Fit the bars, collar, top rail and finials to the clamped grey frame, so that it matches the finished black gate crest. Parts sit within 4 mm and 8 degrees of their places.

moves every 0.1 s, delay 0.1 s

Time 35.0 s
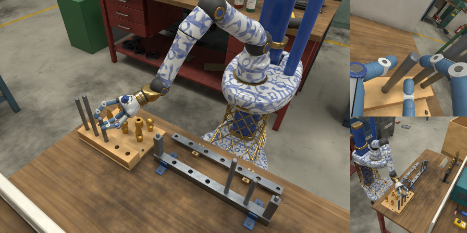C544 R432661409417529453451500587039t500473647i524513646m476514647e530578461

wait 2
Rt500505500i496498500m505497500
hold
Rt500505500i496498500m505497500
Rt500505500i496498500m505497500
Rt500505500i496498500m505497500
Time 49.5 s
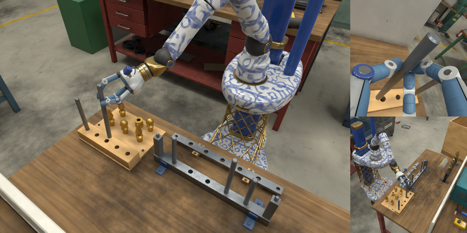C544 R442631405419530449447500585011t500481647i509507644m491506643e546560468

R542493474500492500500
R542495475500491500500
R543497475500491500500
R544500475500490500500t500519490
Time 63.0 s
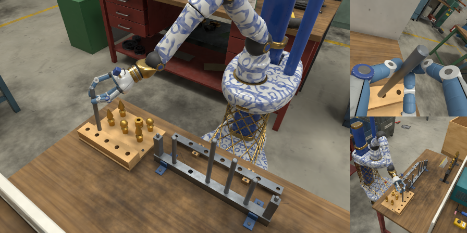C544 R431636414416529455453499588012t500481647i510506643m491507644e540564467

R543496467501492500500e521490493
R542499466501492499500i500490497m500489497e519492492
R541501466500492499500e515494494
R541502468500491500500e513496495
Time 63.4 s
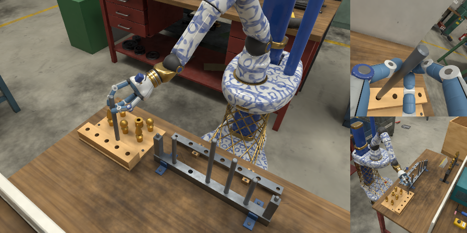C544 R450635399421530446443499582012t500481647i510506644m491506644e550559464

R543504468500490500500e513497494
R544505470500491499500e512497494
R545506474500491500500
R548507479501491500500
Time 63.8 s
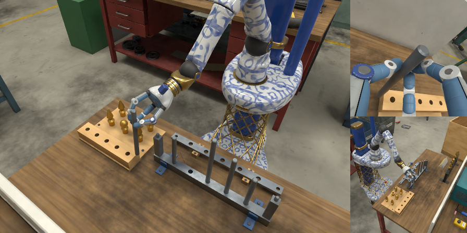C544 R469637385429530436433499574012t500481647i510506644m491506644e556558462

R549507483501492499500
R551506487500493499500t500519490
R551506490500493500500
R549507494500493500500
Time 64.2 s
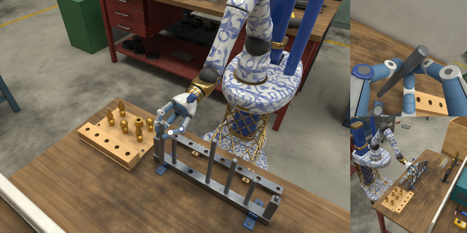C544 R492640377438531428424499565012t500481647i510506644m491507644e562556461

R543507497500494500500
R531510499500495500500
R518513500500496500500
R507509500
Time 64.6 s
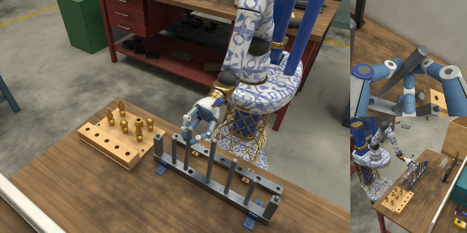C544 R511644375444531423419498558012t500481647i510507644m491507644e566554460

hold
hold
hold
R500499501
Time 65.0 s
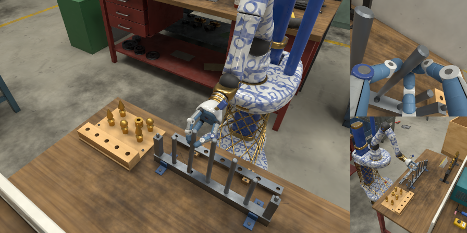C544 R512647375446531422418498557012t500481647i510507644m491507644e565555458

R502500502
R503502503
R503503503
R502503504
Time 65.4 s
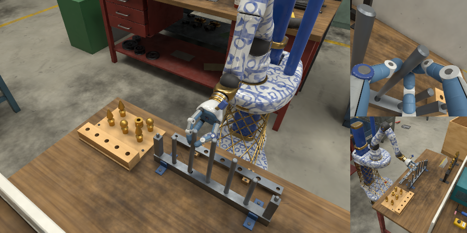C544 R513647375446531422418498557012t500481647i510507644m491507644e565555458

R502503503
R501503502
R501504501
R500504501
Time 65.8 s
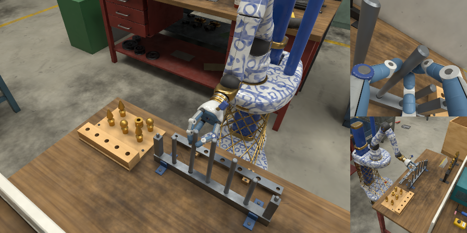C544 R514649376446531422418498557012t500481647i510507644m491507644e565556458

R500504500
R499504500501500499500
R499504500
R499504499
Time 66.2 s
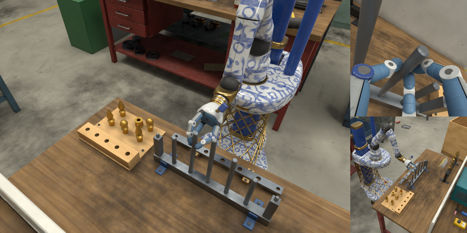C544 R514651376446532422418498557012t500481647i510507644m491507644e564557456

R499504499501500499500
R499504499501500498500
R499504500
R498504499501500499500
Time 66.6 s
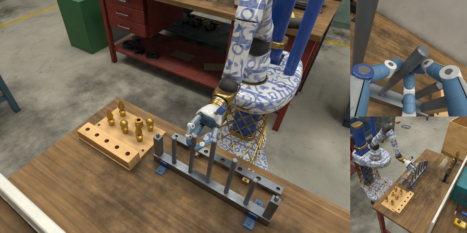C544 R513653376446534423418499557012t500481647i510507644m491507644e563558455

R498504499501500499500
R499504499500500499500
R499502499500500499500
hold
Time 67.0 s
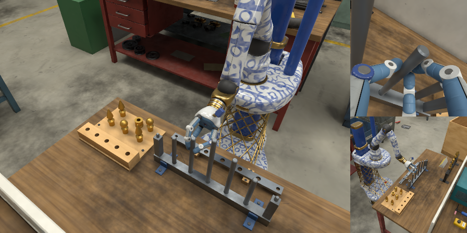C544 R512656375447535423418500557012t500481647i510507644m491507644e562559454

R500499501
hold
Rt500515493i500493498m502495498
Rt500505498i500497500m500497500
Rt500499500i501500500m499500500
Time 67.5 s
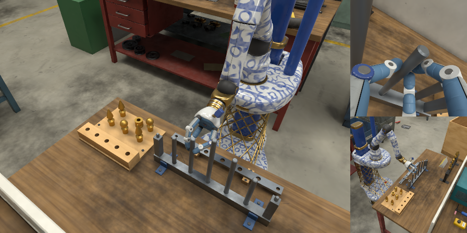C544 R512656375447536423418500557012t500481647i510507644m491507644e562559454

Rt500499500i501500500
Rt500499500i502501500m498500500
Rt500498499i503501500m497501500
Rt500496499i506503500m493503500
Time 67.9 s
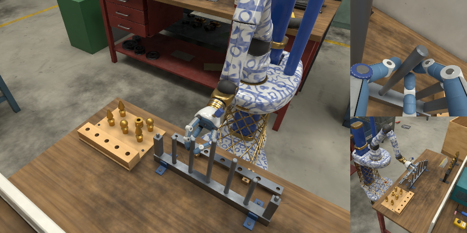C544 R512656375447536423418500557017t500478647i512508644m490508644e562559454

Ri507503501m490504501
Rt500498500i506503502m492503502
Ri504502502
Rt500501500i503501502
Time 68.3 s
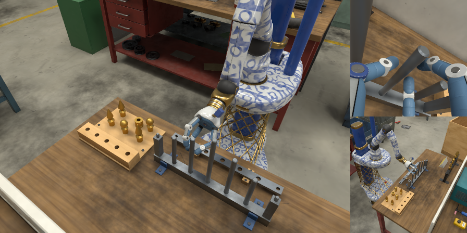C544 R512656375447536423418500557030t500475647i519511645m481512645e562559454

hold
R500500500m499500501
hold
hold
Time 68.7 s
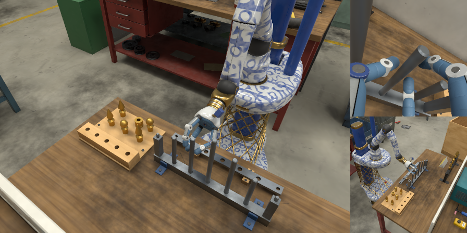C544 R512656375447536423418500557032t500476647i521512647m479512647e562559454

hold
R507497510t500494500i505503500m495503500
R514495520t500493500i506504500
R513494521501502498500i505503500m495503500
R506495517502504495500
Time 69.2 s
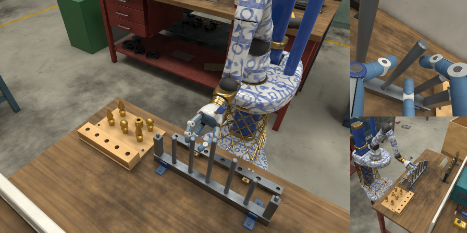C544 R515655380447536423418500557041t500471647i524514647m476514647e563557457

R498495520503506493500
R490495525504508491500
R480495532505509489500
R471497538506509487500
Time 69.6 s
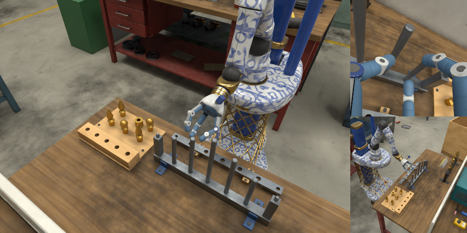C544 R515653389445544429423506564046t500469647i527515647m473515647e567552465

R467500540507509488500
R465503540507510489500
R464505538507511490500
R464507537506511490500
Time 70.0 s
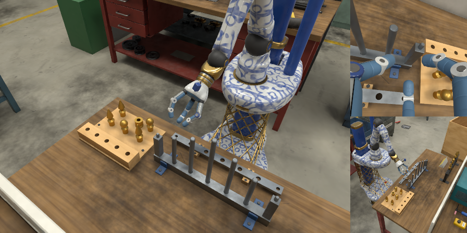C544 R501653407445560442435512575046t500469647i527515647m473515647e568548476

R464511536506512491500
R463514536506513491500
R465516532506514491500
R467517529506516492500
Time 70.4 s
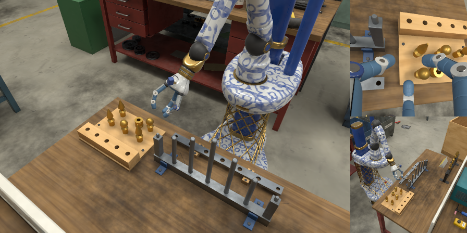C544 R484658424446573458451513586046t500469647i527515647m473515647e561549480

R472517523505517494500
R476517518505517494500
R480517513504518495500
R484516509503518496500
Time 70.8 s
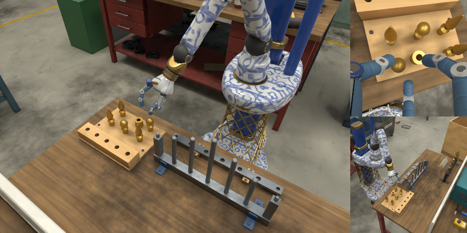C544 R471666435447582478475510596046t500469647i527515647m473515647e554554472

R489512505503516497500
R493511502502515498500
R495511500501510499500
R495512499501506500500
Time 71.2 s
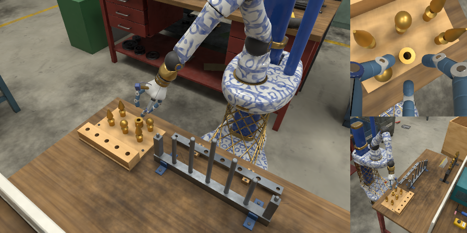C544 R466673438449586494501508600046t500469647i527515647m473515647e554561458

R496508500
hold
hold
hold
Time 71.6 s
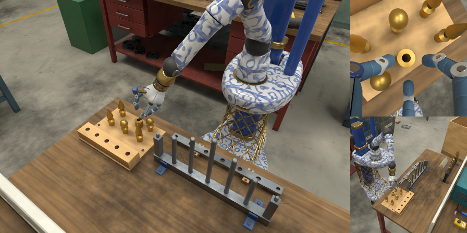C544 R465676438449586497506507600046t500469647i527515647m473515647e553564453

R497509499
R495518499
R494520500
R495517500
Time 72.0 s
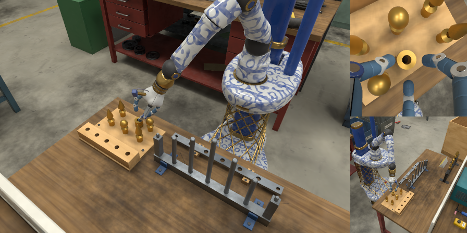C544 R463680438449586497506507600046t500469647i527515647m473515647e550567452

R494515500
R495514500
R497509500
hold
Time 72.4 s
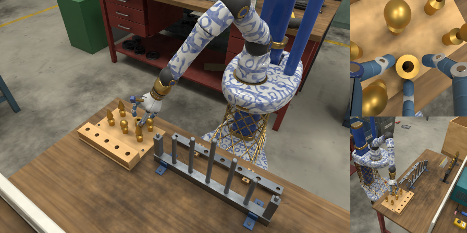C544 R461687438449586497506507600046t500469647i527515647m473515647e545571450

hold
hold
Rt500503500i497498500m503499500
Rt500505500i495497500m505497500
Rt500505500
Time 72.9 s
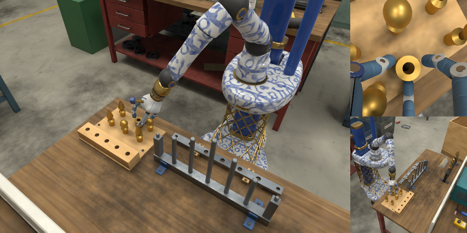C544 R461688438449586497506507600043t500471647i525515647m474515647e545572450

Rt500505500i495497500m505497500
Rt500499500i495497500m505497500
Rt500499500i499499500m505497500
Ri500500499m505497500
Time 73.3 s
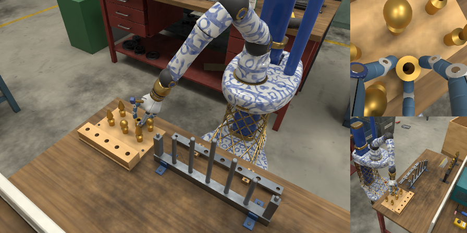C544 R461688438449586497506507600034t500472647i521513648m480511647e545572450

Rt500506498i494496497m504498498
Rt500510497i488493495m507496496
Rt500511496i488493495m508495495
hold
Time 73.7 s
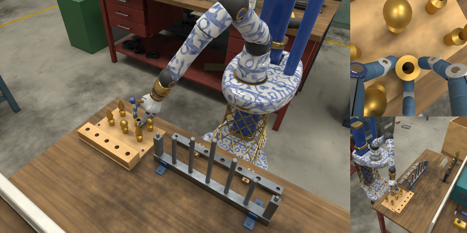C544 R461688438449586497506507600031t500474647i520512647m482511646e545572450

Rt500509497i491492496
hold
hold
R500488500
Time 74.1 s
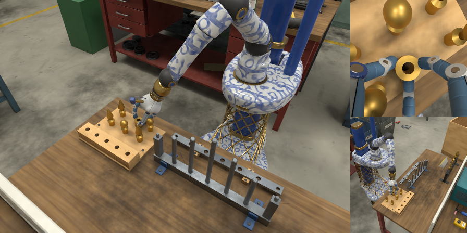C544 R461688438449586497506507600031t500474647i520512647m483511646e545572450

R501474499500499500500
R504463497500496500500e515477518
R508457493500493499500t500510496i491491495m506495497
R513455488501491498500t500511496i489490494m507494496
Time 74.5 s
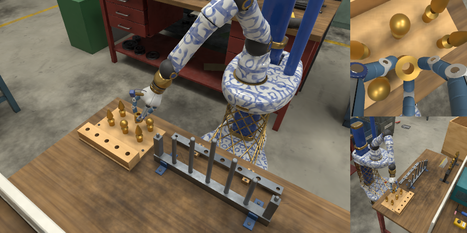C544 R462676437449586495502507600030t500474647i519512647m483510645e549566454

R519458481501488498500t500512496i488489494m508493496
R523463476501485499500t500513495m509493495
R525466473501484498500
R526469469501483498500
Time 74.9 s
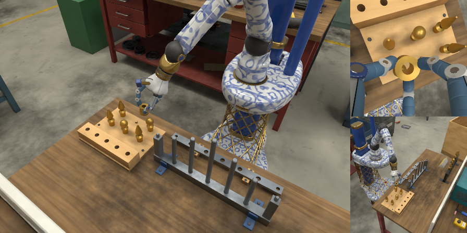C544 R471658428452587487483505598030t500474647i519512646m483510645e558556464

R526471467501483498500i489489494m509493496
R527473467501483498500
R527474466501484498500
R527475465501485498500
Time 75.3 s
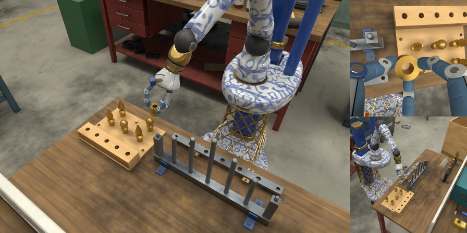C544 R483646414459589477458504591029t500473647i519512647m483509646e565551470

R527477466500486498500i489488493
R528477465500487498500
R529477465501488498500
R530479465501489498500
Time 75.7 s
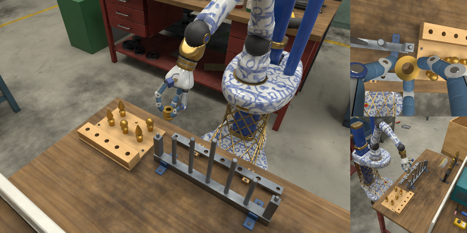C544 R496636398467590471441504581029t500473647i519511646m483509646e569549471

R530480465500490499500
R530481466500490499500i489488494m507493496
R531482465500490499500
R531484465500491499500
